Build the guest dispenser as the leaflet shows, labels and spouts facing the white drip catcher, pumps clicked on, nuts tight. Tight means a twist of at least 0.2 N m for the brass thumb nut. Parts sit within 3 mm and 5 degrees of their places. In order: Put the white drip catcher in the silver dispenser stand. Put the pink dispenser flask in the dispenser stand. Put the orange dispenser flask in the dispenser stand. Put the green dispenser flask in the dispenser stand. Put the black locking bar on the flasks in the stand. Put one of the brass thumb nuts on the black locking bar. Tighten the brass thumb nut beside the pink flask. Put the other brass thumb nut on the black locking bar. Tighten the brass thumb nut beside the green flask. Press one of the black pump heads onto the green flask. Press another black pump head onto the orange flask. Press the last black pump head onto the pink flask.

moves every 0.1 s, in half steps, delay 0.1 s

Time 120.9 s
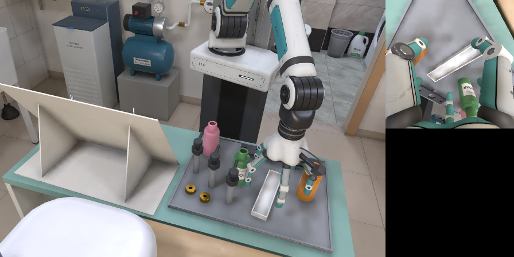C537 R562639389501600500410500544136t500424647i572476647m544562647r455561647l428476647e549525476

hold
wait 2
R500516504t500504500i499500500m499499500r501499500l501500500
R498534505t500508500i496502500m497496500r503496500l504502500
R497544504501500502500t500511500i493503500m495493500r505493500l507503500
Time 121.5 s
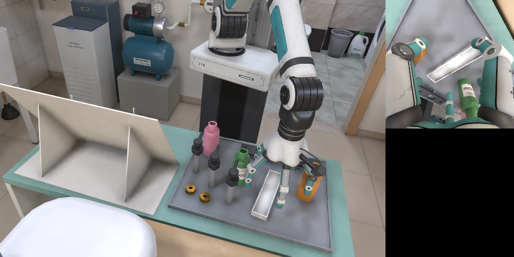C537 R562641388501600500410501544135t500425647i572476647m544562647r456561647l428476647e549526476

R498540501t500510500i490503500m494491500r506492500l510503500
R499532503i490503500m494491500r506491500l511503500
R500522504t500504500i489503500m494491500r506491500l511503500
R500514504t500503500i489504500m494491500r506491500l511504500
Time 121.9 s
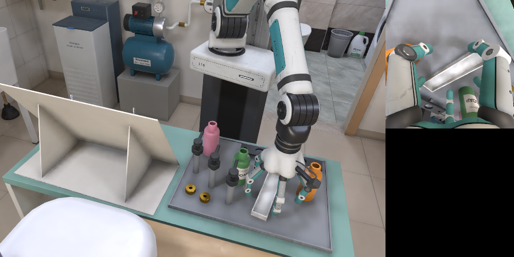C537 R562650389500600501410499544110t500437647i561480647m537551647r463551647l440480647e550530472

Rt500505500i496501500m497496500r503496500l504502500
R499500503t500506500i496501500m497496500r503497500l504502500
Rt500499500i495502499m497496499r503496499l505502499
Rt500511499i477508496m486481496r514481496l522507496
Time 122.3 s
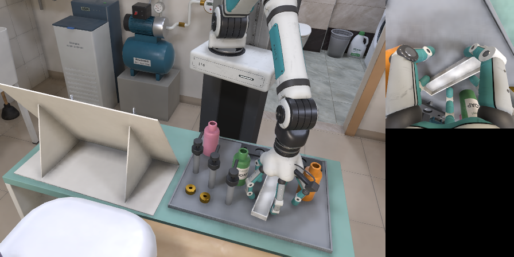C537 R562652389500600501410500544097t500442647i554482647m533545647r467545647l446483647e550530472

Rt500503500i499500500m500500501r500499500l501500500
Rm503505501r497504501l495498501
Ri511498501m506507501r494507501l490499501
R501498502t500499500i506499500
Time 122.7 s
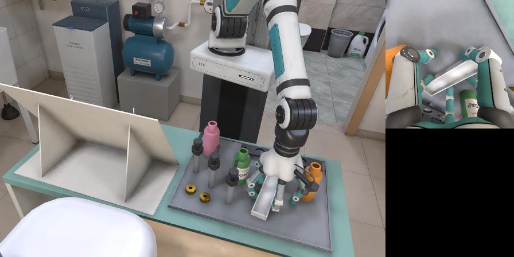C537 R562652389500600500410500544089t500446647i549483647m530542647r470542646l451484647e550530472

Ri502500500m501501500r499501500l498500500
hold
R499496503i499500500
Rl501500500
hold
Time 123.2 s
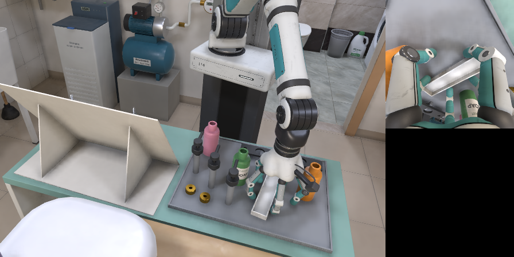C537 R562652389500600500410500544093t500446647i552483647m532544647r468544647l448483647e550530471

Ri497501500m492489500r508489500l503501500
hold
hold
Ri498502500m496494499r505493499l502501500
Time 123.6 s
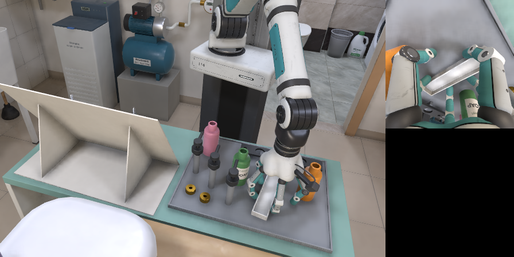C537 R562652389500600500410500544082t500446647i550483647m527537647r473537647l450484647e550530472

Ri497504500m494492499r506491499l503502500
Ri495505500m493490498r508489498l504504500
Ri494507500m493489497r508488497l505506500
Ri493509499m493488496r508488496l505509499
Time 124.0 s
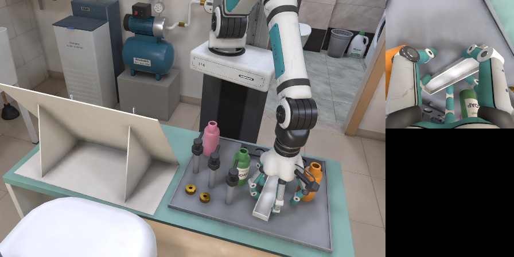C537 R562652389500600500410500544076t500446647i550482647m524534647r476534647l451482647e550530472

Ri493511499m493488496l506511499
hold
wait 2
R499496503
R499492503
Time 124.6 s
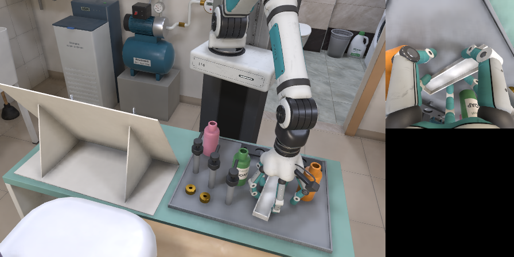C537 R562651389500600500410500545075t500446647i549483647m524534647r477533647l451482647e550530472

R499484503
R499466503
R499452503
R499452503
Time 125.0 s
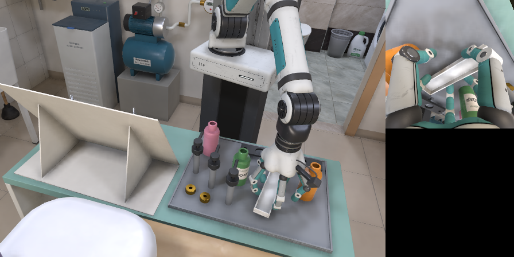C537 R562647389500600500410500544075t500446647i549483647m524534647r477533647l451482647e549529473

R499460503
R499476503
hold
hold
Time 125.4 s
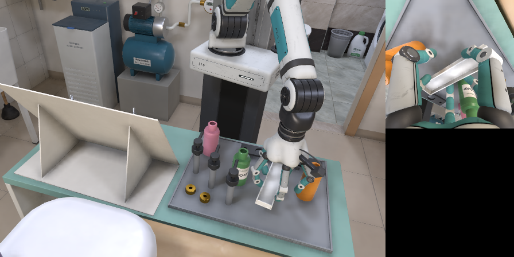C537 R562640389500600500410500544075t500446647i549483647m524534647r477533647l451482647e549526476

hold
hold
R499476503
R499454503
R498428505
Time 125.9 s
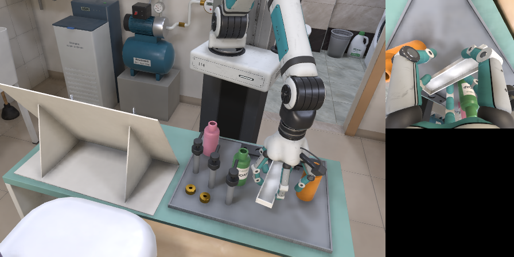C537 R562636389500600500410500544075t500446647i549483647m524534647r477533647l451482647e549524477

R490418516500498500500
R467422544499492498500
R442440575499484498500
R424458593499474498500
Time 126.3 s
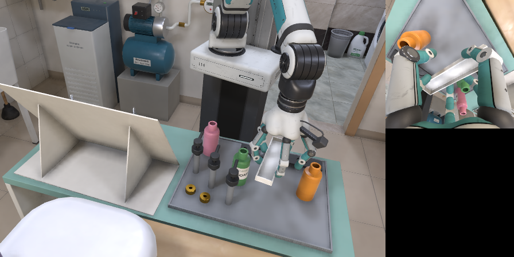C537 R557622395501600500409501541075t500446647i549483647m524534647r477533647l451482647e547517485

R417470597501464497500
R412478595501456497500
R408484592498452496500
R404488590498450496500
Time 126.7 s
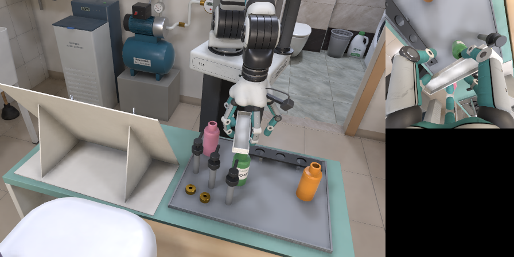C537 R539616414503600499401503514075t500446647i549483647m524534647r477533647l451482647e540506503

R402490589498450496500
R399494583496450497500
R397496580495452498500
R394500577494452501500
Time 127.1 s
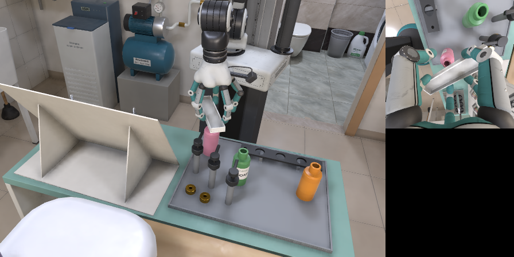C537 R519615432507600497403506478075t500446647i549483647m524534647r477533647l451482647e535501518

R393502576494450501500
R389504573494450501500
R387508569492450502500
R384510564490452503500
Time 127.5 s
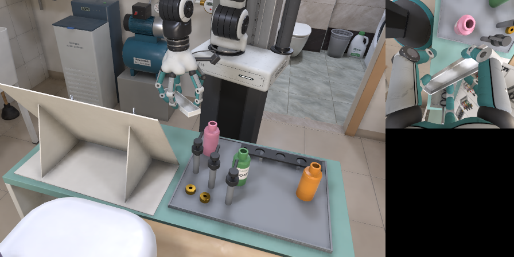C537 R496616447509599494417504444075t500446647i549483647m524534647r477533647l451482647e533500526

R384514562491452505500
R384518558492450506500
R382524554490450507500
R381530548490454507500
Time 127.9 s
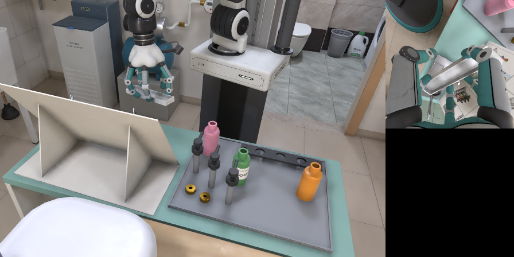C537 R469620460510599489446496416075t500446647i549483647m524534647r477533647l451482647e525501525

R382538545491458509500
R385552539493464508500
R397566531495472507500
R429578519498484505500
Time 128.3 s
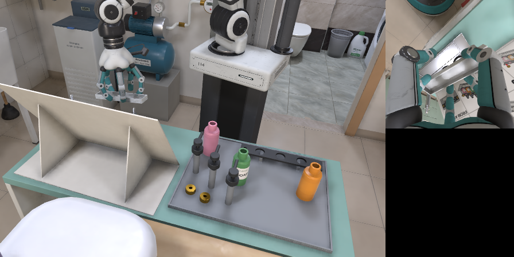C537 R447629467509599486469490406075t500446647i549483647m524534647r477533647l451482647e513505521

R463580510500494504500
R487564505
R496544502
R500522500
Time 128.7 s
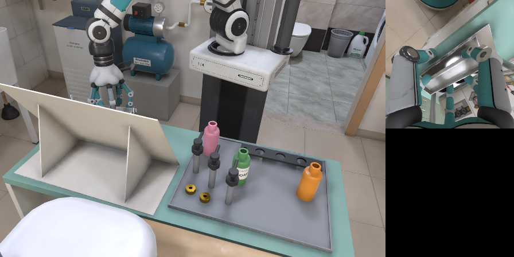C537 R440644469508599486473489404075t500446647i549483647m524534647r477533647l451482647e499512515

R500506500
hold
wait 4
R503500501
hold
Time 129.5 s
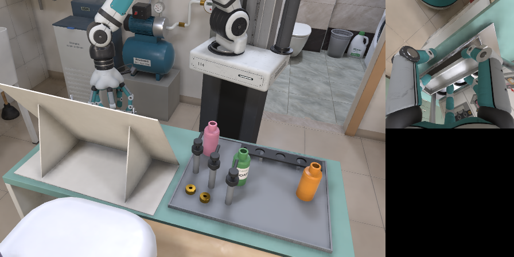C537 R440645469507599486473488404075t500446647i549483647m524534647r477533647l451482647e499513515

hold
hold
R506500504
R512500505497502499500
R512502505
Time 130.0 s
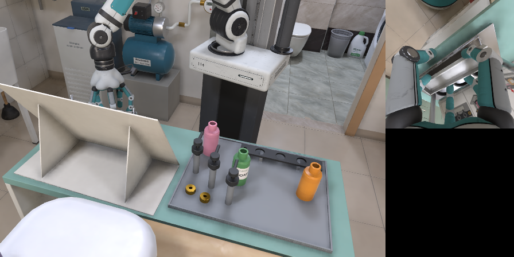C537 R440646469507599486473489404075t500446647i549483647m524534647r477533647l451482647e499513515

R506506504
R501508502
R501508502
R499504503
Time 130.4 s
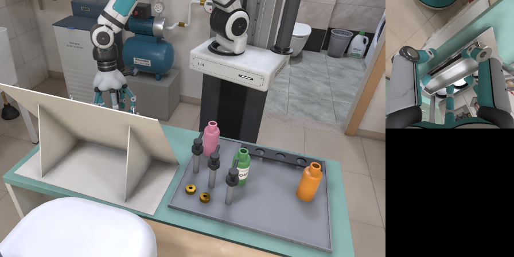C537 R442647470508599485472488405075t500446647i549483647m524534647r477533647l451482647e499513515

R498500505
R497500508i499503499m500499499r499499499l500503499
R497500508502500499500i499505498r498499498l500505499
R499502503512498498500i498506497m500497498r498497498l500506499
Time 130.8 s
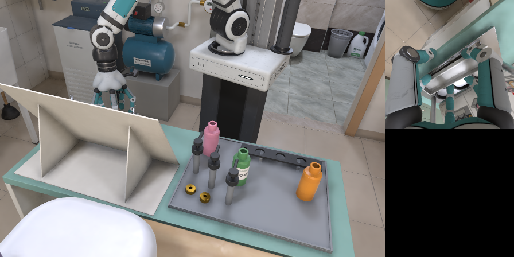C537 R441648470507599485472488405076t500446647i549482647m524534647r476534647l451482647e498513515

R501504497521498498500i498507498m499494498r499495498l501507499
R499504494519498502500i497507498m498491498r500491498l501508499
R502504495510500506500i496507500m498488498r501489499l502508500
R504504498504500507500
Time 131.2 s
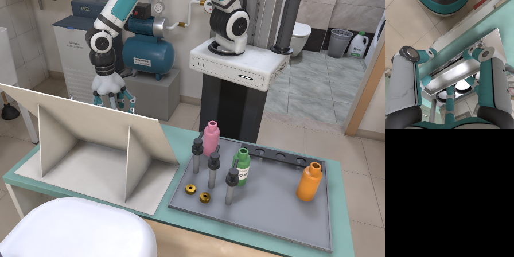C537 R441649470508600496474499404078t500446647i549484645m525536646r475536646l451484646e497515511

R504506500502500508500i499500502m499497501r501497501l501501501
R503506501501500506500i499500502m499495500r503496500l502503501
R503506501503498505500i498501502m499493500r504494499
Ri497503502m498490499r504492499l503506502
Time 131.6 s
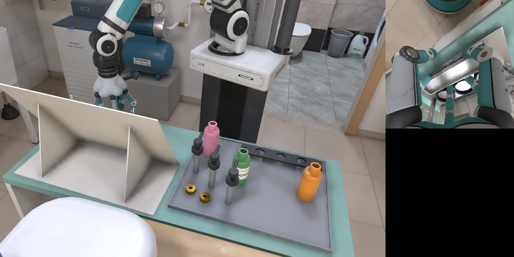C537 R441649470502600499473500404078t500446647i549483647m525536647r475535647l451482646e499514511

Ri496505500m498489497r504491497l503508501
R504506503i496507499m497488497r503491497l503511500
hold
R504506503497500499500
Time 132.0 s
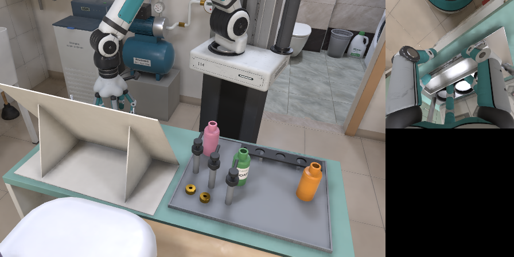C537 R441649469501600500474500404075t500446647i549482648m525534647r477533647l451482648e499514510

hold
hold
Ri500502499m500500499r500499500l500502499
Ri500501500m500499500r500499500l500501500
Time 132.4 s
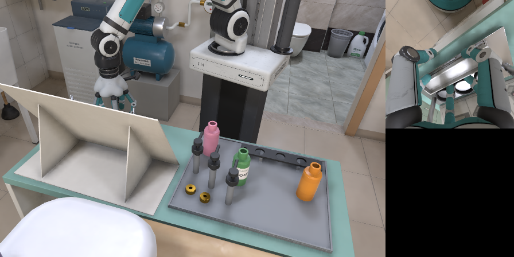C537 R441649470500600500473500404075t500446647i549482648m525534647r476534647l451482648e499514510

Ri501500500m500499500r500499500l500500501
Rt500499500m501499500r500500499l499500501
Rt500498500m501500500r499500500
R504504503t500498500i502500500m501500500r499501500l498500500
Rt500496500i504499500m502502500r498502500l495499500
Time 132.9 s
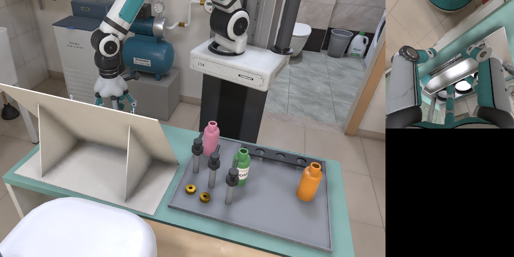C537 R441649469500600500473500404079t500445647i549482647m525536648r475535647l451481647e499514510

R502502504t500495500i507499500m505505499r495506499l492499500
R502488504t500497500i508499500m507508499r494507500l492500500
R501472502i506500500m507508499r493508500l492501500
R501464502t500502500i500501500r495506500l498501500
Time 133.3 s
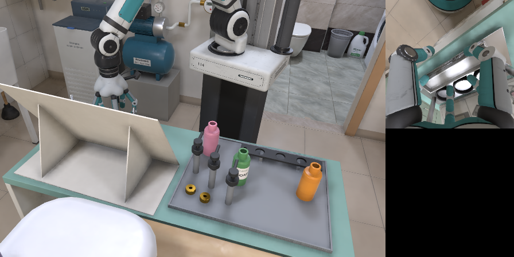C537 R441648470501600499474500404092t500440647i556481647m530542647r470541647l444481647e500513511

R501468502m502503500l502501500
R501482502t500503500i497501499
R501492502l503501500
hold
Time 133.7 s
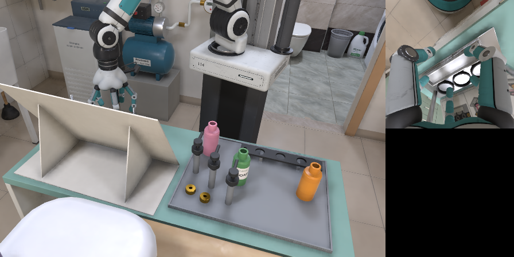C537 R441643470501600499474499404098t500443647i554482647m533546647r467546647l445482647e503511513

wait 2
R506476499499500503500t500503500i497501500m498497500r502497500l503501499
R516450496496500506500t500505500i495502500m497496500r503496500l505501499
R539424489489498514500t500505500m497496500r503496500l505501500
R561416480481498523500i496502500m497496500r503496500l505501500
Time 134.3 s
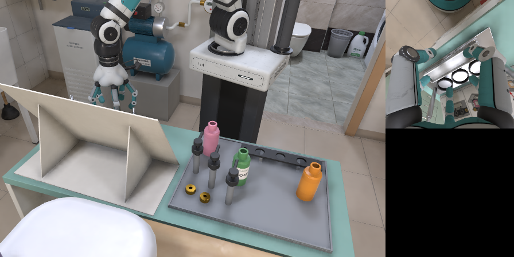C537 R443638469499600498474498404092t500446647i551483646m532544647r468544647l448483646e507509515

R582422471474498529500t500513497i483506496m489485496r511485496l518506496
R594436468472496528500t500501500i499500500m499499500r501499500l501501500
R602446463471496522500i503499501
R607454458472494515500
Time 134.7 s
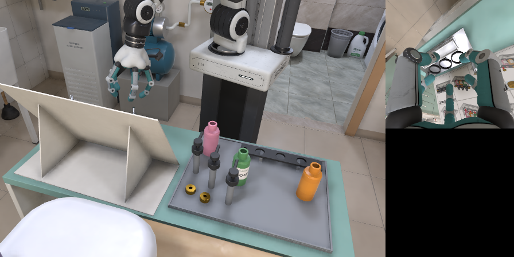C537 R458622463480596481478477405070t500455645i541487645m525534645r475534645l460487645e530500529

R610462457479494504500
R611466454488494495500
R613472453494492488500
R615480452496492484500
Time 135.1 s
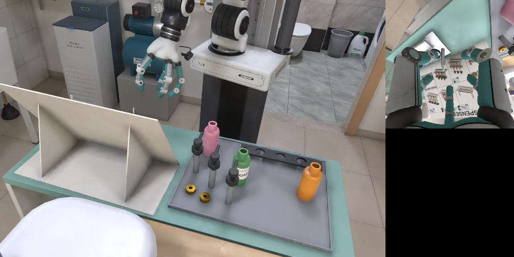C537 R482613453475591466483462409084t500450647i547485647m529540647r471540647l453485646e544499544

R617488451500492482500
R616494449501492484500
R609504453499494485500
R596514459498496488500
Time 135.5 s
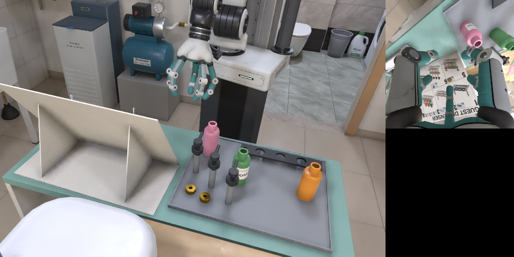C537 R510610442487592464484462409084t500450647i548485647m529540647r471540647l452485647e542499547

R569522471499496489500
R538526483
R514518493
hold
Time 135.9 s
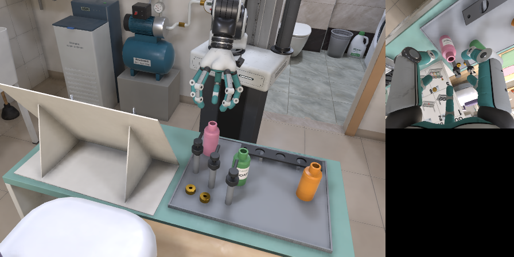C537 R522614437492593463484463409084t500450647i548485647m529540647r471540647l452485647e541499543

hold
hold
hold
hold
hold
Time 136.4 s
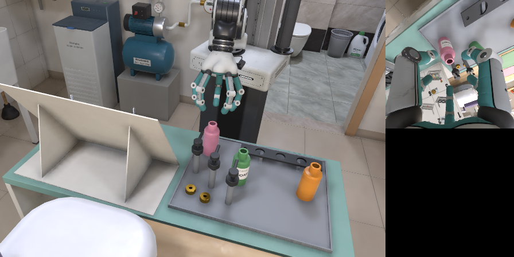C537 R523615436493593463484463409084t500450647i548485647m529540647r471540647l452485647e540499542

R496498502
R495498503
hold
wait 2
R498506492512500496500t500503500i497501500m498497500r502497500l503501500
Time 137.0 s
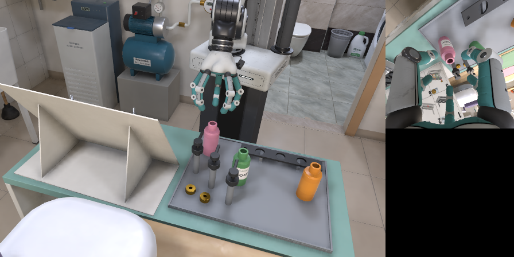C537 R522615436493593463484463409084t500450647i548485647m529540647r471540647l452485647e540499542

R497516481524500494500t500507500i493502500m496494500r504494500l507502500
R495526473538502491500t500510500i490503500m494492500r506492500l510503500
R495532478546502490500t500511500i489503500m493491500r507491500l511503500
R496538484538502491500t500511500i489504500m493491500r507490500l511503500
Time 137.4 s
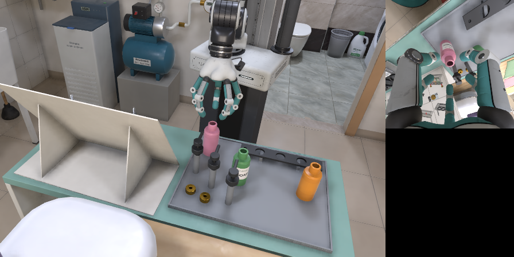C537 R522618434496598479482479404072t500456647i542486647m526535647r474536647l458487647e538499529

R496540493525500496500t500511500i489504500m493490500r507490500l511504500
R498534501511500499500t500511500i489504500m493490500r507490500l511504500
R500526504t500511500i489504500m493490500r507490500l511504500
R500516504t500511500i489503500m493491500r507491500l511504500
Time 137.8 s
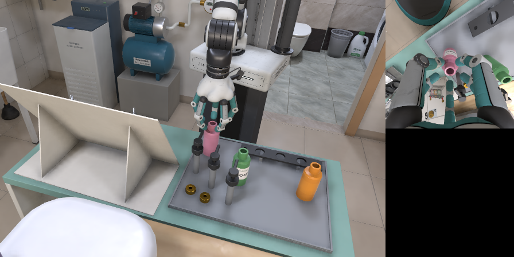C537 R522628432500600500481500402040t500472647i527491647m517523647r484523647l473491647e535503512

R499508503t500505500i494502500m496495500r504495500l505502500
Rt500502499i497501499m499498499r501498499l503501499
R499500503t500505497i492503496m495493496r505493496l508502496
Rt500501500i498501500m499498500r501499500l502500500
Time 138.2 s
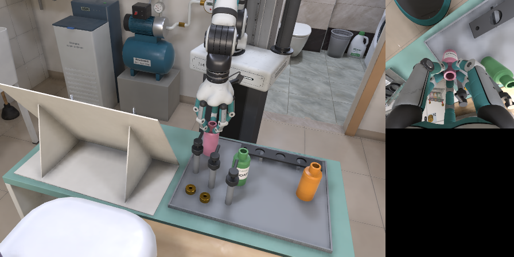C537 R522629432500600500481500402025t500479647i520494647m512517647r488517647l480494647e535503511

Rt500502499i496501498m498496498r503496498l504501498
Rt500508496i487504493m493489493r508489493l512504494
Rt500514492i479507487m488483487r512483487l520507488
R499492503
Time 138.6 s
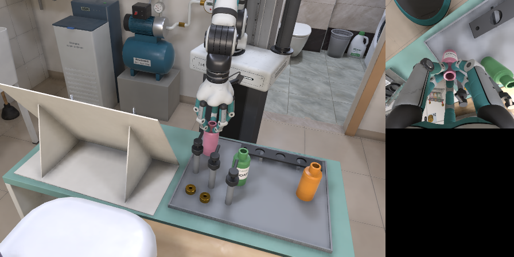C537 R522630432500600499481499402021t500481646i518494646m511515646r489515646l482494646e535503511

R499482503i481507488r511484489
R499466503t500513493i480507488r511484489l519506488
R499454503i480508487m488484488r512483488
R499452503l520506487
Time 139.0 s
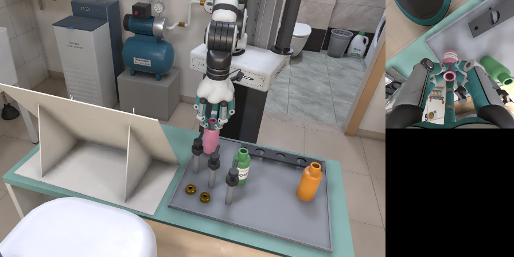C537 R522626432500600499481499402019t500482645i517494646m510514645r490514645l483494646e535503513

R499460503
R499476503
hold
hold
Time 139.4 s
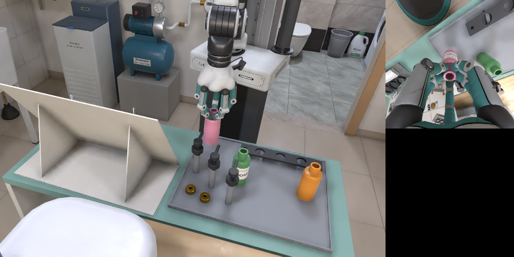C537 R522618432500600499481499402019t500482645i517494646m510514645r490514645l483494645e536501517

Rm489483489l519507488
hold
hold
hold
hold
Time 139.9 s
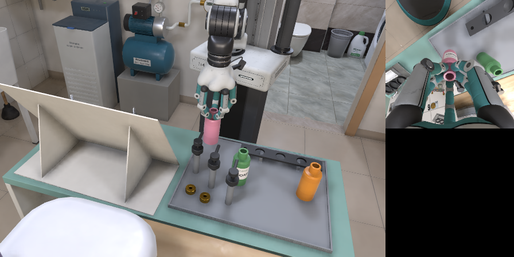C537 R522618432500600499481499402019t500482645i517494646m510514646r490514645l483495645e536501517

R499496503i481508488m490483489r511484489l519506489
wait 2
R500498504
hold
R498496505
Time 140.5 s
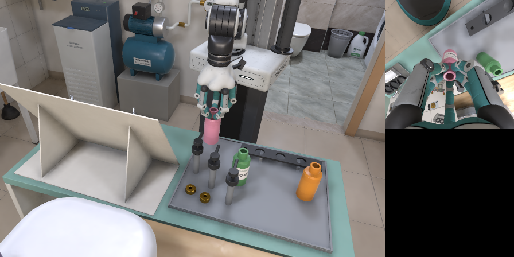C537 R522618432500600499481499402019t500482645i517494646m510514646r490514646l483495646e536501518

R482488518
R460480536500496500500
R431480558500490500500
R404486572500484500500
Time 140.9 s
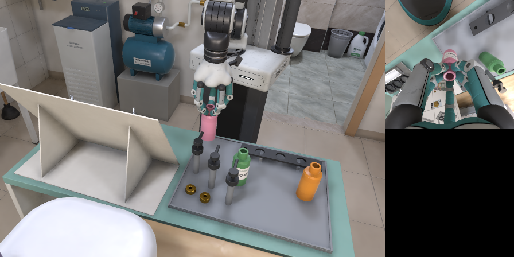C537 R518616435500600499482499402019t500482645i517494646m510514646r490514646l483495646e536501521

R389490573500478500500
R382494568501474502500
R378498560502472504500
R375502553502472504500
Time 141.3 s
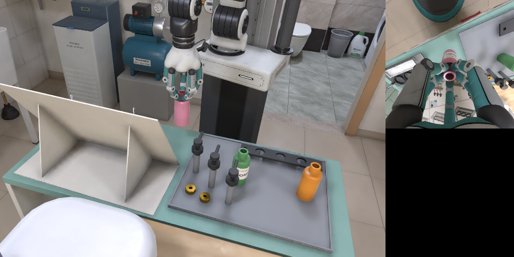C537 R493614451501600499500499400019t500482645i517494646m510514646r490514646l483495646e534500528

R370504544503472501500
R368504536503472501500t500512493i482508488m490484489r510484489l518505488
R366506528502472504500
R365508522502472504500
